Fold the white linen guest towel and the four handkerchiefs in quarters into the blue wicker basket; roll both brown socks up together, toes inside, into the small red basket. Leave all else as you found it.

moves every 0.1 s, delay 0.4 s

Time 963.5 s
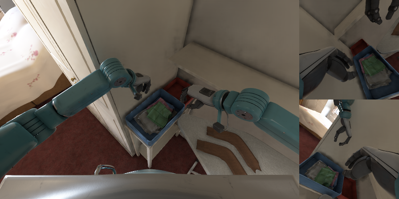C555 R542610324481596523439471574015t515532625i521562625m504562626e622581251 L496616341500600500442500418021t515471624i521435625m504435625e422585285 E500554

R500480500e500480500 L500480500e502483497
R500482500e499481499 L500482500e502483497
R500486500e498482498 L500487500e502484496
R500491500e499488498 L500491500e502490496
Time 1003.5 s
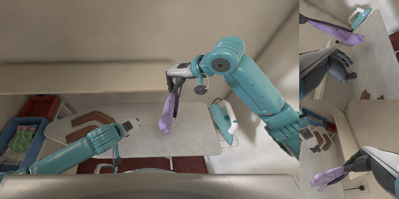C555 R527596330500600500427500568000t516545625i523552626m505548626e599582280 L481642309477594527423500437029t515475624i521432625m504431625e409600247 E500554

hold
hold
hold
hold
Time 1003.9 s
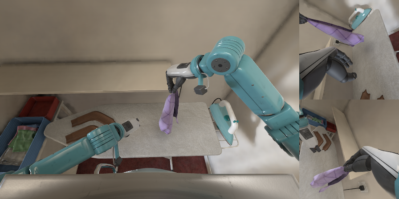C555 R527596330500600500427500568000t516545625i523552626m505548626e599582280 L481642309477594527423500437029t515475624i521432625m504431625e409600247 E500554

hold
hold
hold
hold
hold
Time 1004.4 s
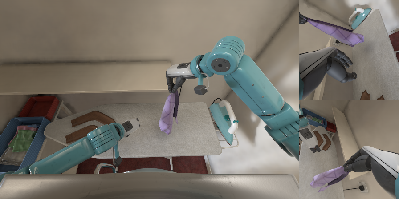C555 R527596330500600500427500568000t516545625i523552626m505548626e599582280 L481642309477594527423500437029t515475624i521432625m504431625e409600247 E500554

hold
hold
hold
hold
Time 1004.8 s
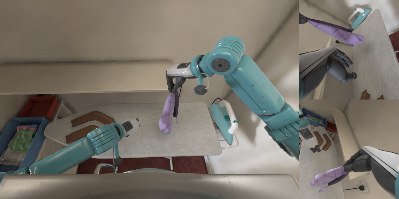C555 R527596330500600500427500568000t516545625i523552626m505548626e599582280 L481642309477594527423500437029t515475624i521432625m504431625e409600247 E500554

hold
hold
hold
L503501498501501500500t500501500i500499500m500499500
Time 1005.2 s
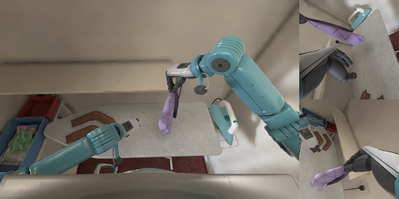C555 R527596330500600500427500568000t516545625i523552626m505548626e599582280 L481642309477594527423500437029t515475624i521432625m504431625e409600247 E500554

L507502495501503500500
L512503491501504501500
L515503488502505501500
L518504487503507501500
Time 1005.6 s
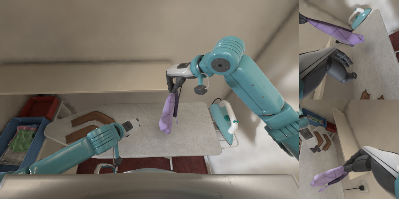C555 R527596330500600500427500568000t516545625i523552626m505548626e599582280 L481642309477594527423500437029t515475624i521432625m504431625e409600247 E500554

L521505486503508502500
L522505487503508502500
L523505488503508502500
L523505490503508502500
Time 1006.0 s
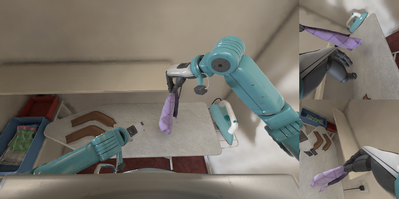C555 R527596330500600500427500568000t516545625i523552626m505548626e599582280 L485643305478593531419500441030t515476624i521431625m504430625e411602245 E500554

L523504491503508501500
L523504493502508501500
L523504496503508502500
L524504498503507501500e515504509
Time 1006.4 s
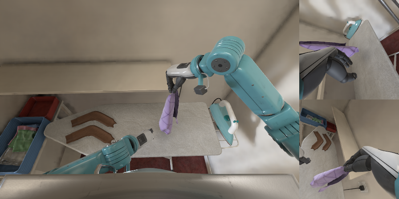C555 R527596330500600500427500568000t516545625i523552626m505548626e599582280 L496646299480590538412500453030t515476624i521431625m504430625e416604244 E500554

L525504499503506501500
L525504500504506501500
L527504500504506501500
L528504500504506501500
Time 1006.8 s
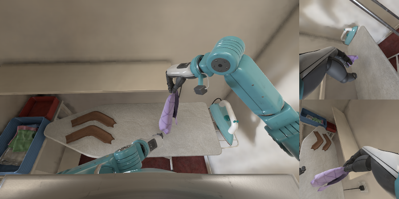C555 R527596330500600500427500568000t516545625i523552626m505548626e599582281 L506648297482588545407500463030t515476624i521431625m504430625e423606246 E500554

L527504501504506501500
L526504501504506501500
L524503502504506500500
L521503503503506500500
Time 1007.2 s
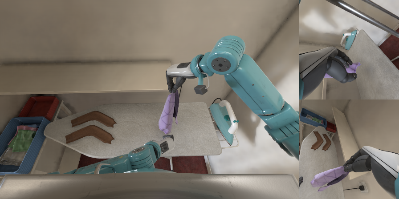C555 R527596330500600500427500568000t516545625i523552626m505548626e599582281 L518649297485585551404500472030t515476624i521431625m504430625e431608249 E500554

L519503504503505501500
L517503507503504501500
L514503511503503500500
L512503517
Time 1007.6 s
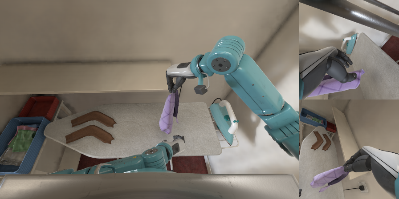C555 R527596330500600500427500568000t516545625i523552626m505548626e598582281 L529650298489581557402500480030t515476624i521431625m504430625e440608251 E500554

L511502522502501500500
L509502523502501500500
L507501521502501500500
L505501517501501500500
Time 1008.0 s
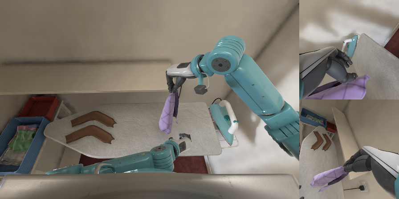C555 R527596330500600500427500568000t516545625i523552626m505548626e598582281 L535652302491579561401500485030t515476624i521431625m504430625e446607254 E500554

L503500512
L501501506500501500500
L500500502
hold
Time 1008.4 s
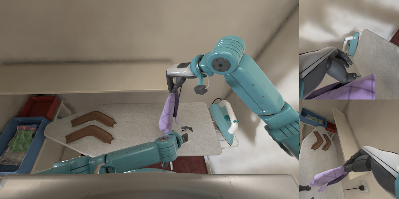C555 R527596330500600500427500568000t516545625i523552626m505548626e598582281 L540652312491577564401500487030t515476624i521431625m504430625e451605259 E500554

hold
hold
hold
hold
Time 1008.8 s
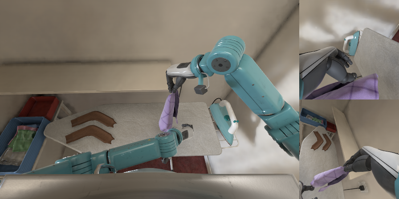C555 R527596330500600500427500568000t516545625i523552626m505548626e599582281 L540653314492577564401500488030t515476624i521431625m504430625e452604262 E500554

hold
hold
hold
hold
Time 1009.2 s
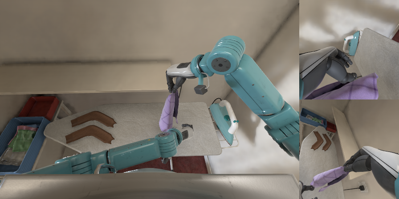C555 R527596330500600500427500568000t516545625i523552626m505548626e599582281 L540653314492577564401500488030t515476624i521431625m504430625e452604262 E500554

hold
hold
hold
hold
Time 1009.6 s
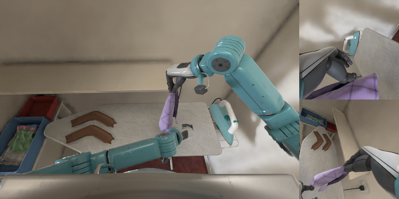C555 R527596330500600500427500568000t516545625i523552626m505548626e599582281 L540653314492577564401500488030t515476624i521431625m504430625e452604262 E500554

hold
hold
hold
hold
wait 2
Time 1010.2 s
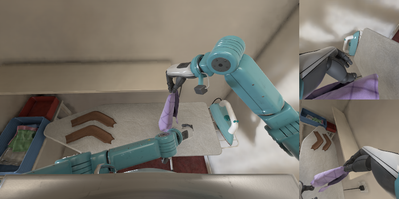C555 R527596330500600500427500568000t516545625i523552626m505548626e599582281 L540653314492577564401500488030t515476624i521431625m504430625e452604262 E500554

hold
hold
hold
hold
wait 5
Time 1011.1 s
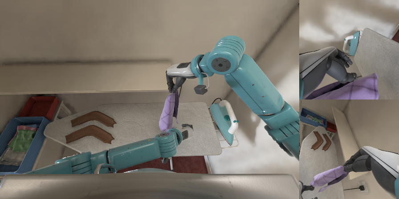C555 R527596330500600500427500568000t516545625i523552626m505548626e599582281 L540653314492577564401500488030t515476624i521431625m504430625e452604262 E500554

hold
hold
hold
hold
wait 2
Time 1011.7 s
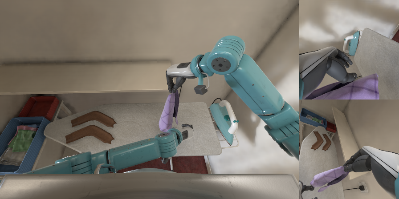C555 R527596330500600500427500568000t516545625i523552626m505548626e599582281 L540653314492577564401500488030t515476624i521431625m504430625e452604262 E500554

hold
hold
hold
hold
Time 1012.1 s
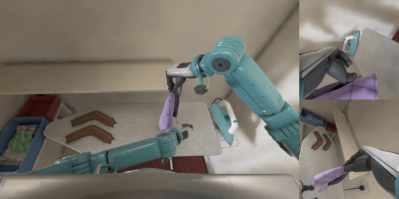C555 R527596330500600500427500568000t516545625i523552626m505548626e599582281 L540653314492577564401500488030t515476624i521431625m504430625e452604262 E500554

hold
hold
hold
hold
hold
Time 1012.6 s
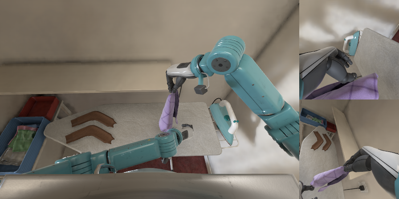C555 R527596330500600500427500568000t516545625i523552626m505548626e599582281 L540653314492577564401500488030t515476624i521431625m504430625e452604262 E500554

hold
hold
hold
hold
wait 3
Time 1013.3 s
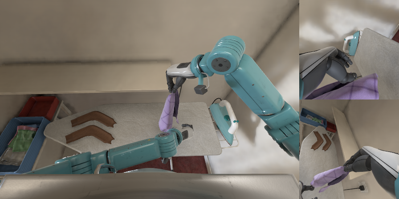C555 R527596330500600500427500568000t516545625i523552626m505548626e599582281 L540653314492577564401500488030t515476624i521431625m504430625e452604262 E500554

hold
hold
hold
hold
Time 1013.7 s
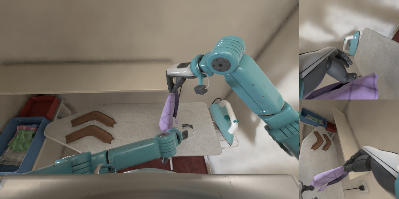C555 R527596330500600500427500568000t516545625i523552626m505548626e599582281 L540653314492577564401500488030t515476624i521431625m504430625e452604262 E500554

L500500501
L500499503
L500499505
L500498506
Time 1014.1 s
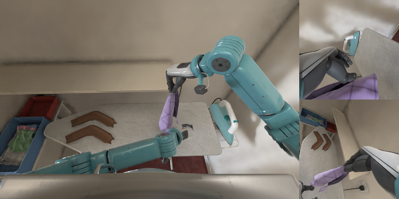C555 R527596330500600500427500568000t516545625i523552626m505548626e599582281 L540653314492577564401500488030t515476624i521431625m504430625e452604262 E500554

L500498507
L499497508
L499497509
L499498509
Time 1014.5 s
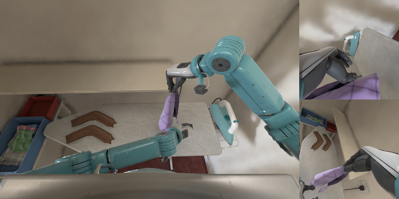C555 R527596330500600500427500568000t516545625i523552626m505548626e599582281 L540652316492577564401500488030t515476624i521431625m504430625e452604262 E500554

L500498509501499500500
L500497509e501496507
L500497507500500500500
L499498506
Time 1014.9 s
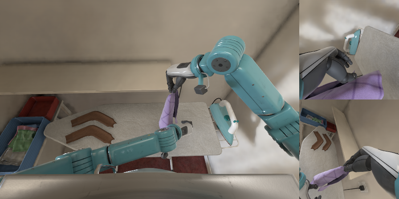C555 R527596330500600500427500568000t516545625i523552626m505548626e599582281 L540651319492577564401500488030t515476624i521431625m504430625e452603265 E500554

L499499505
L500499504
hold
hold
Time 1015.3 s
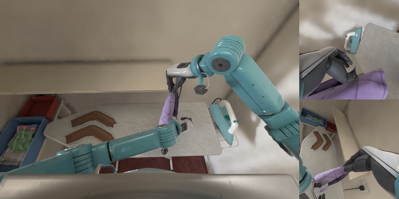C555 R527596330500600500427500568000t516545625i523552626m505548626e598582281 L540650322492576564401500487030t515476624i521431625m504430625e452602267 E500554

hold
Lm500501500
Lt500496500i500504500m500505500
hold
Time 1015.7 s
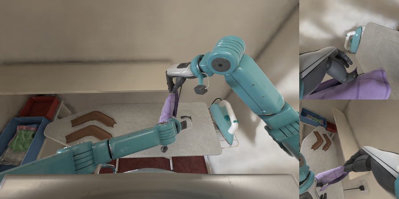C555 R527596330500600500427500568000t516545625i523552626m505548626e599582281 L540650324492576564401500487030t515476624i521431625m504430625e453601268 E500554

Li500504500m500505500
Lt500497500i500504500m500505500
Lt500497500i500504500m500505500
Li500504500m500505500
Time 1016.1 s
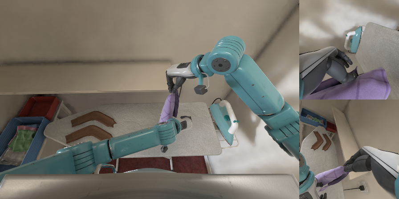C555 R527596330500600500427500568000t516545625i523552626m505548626e599582281 L540650324492576564401500487029t515475624i521431625m504432625e453601268 E500554

Lt500497500i500504500m500505500
Lt500497500i500504500m500505500
Lt500497500i500505500m500506500
Lt500497500i500505500m500506499
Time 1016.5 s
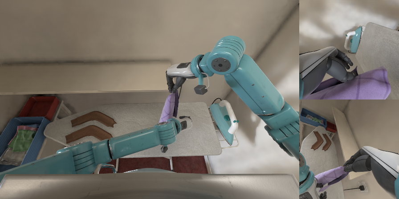C555 R527596330500600500427500568000t516545625i523552626m505548626e599582281 L540650324492576564401500487019t515471624i521437625m504438625e453601268 E500554

Lt500497500i500505500m500505499
Lt500497500i500505500m500503500
Lt500496500i500505500
Li500505499m500504500
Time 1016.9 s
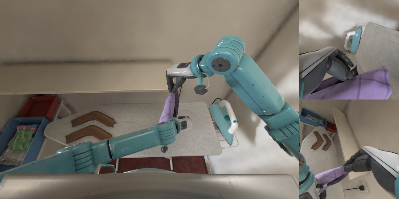C555 R527596330500600500427500568000t516545625i523552626m505548626e599582281 L540650324492576564401500487011t515468624i521441625m504443626e453601268 E500554

Lt500496500i500506499m500505500
Lt500496500
Lt500495500
Lt500494500
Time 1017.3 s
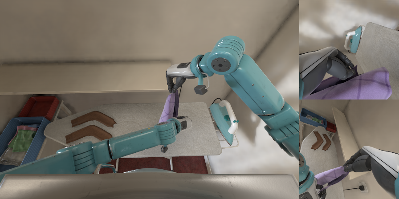C555 R527596330500600500427500568000t516545625i523552626m505548626e599582281 L540650324492576564401500487002t515465624i521447626m504449625e453601268 E500554

Lt500497499
Lt501485495i498511496m501505497
Lt503474489i497519492m501509495
Lt504467484i496523488m502511493
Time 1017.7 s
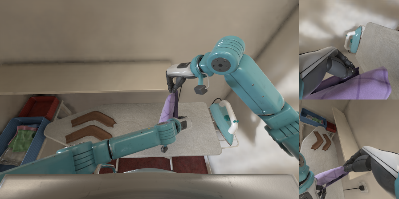C555 R527596330500600500427500568000t516545625i523552626m505548626e599582281 L540650324492576564401500487000t515463625i522450626m504453626e453601268 E500554

hold
Li497521489
Lm502508495
hold
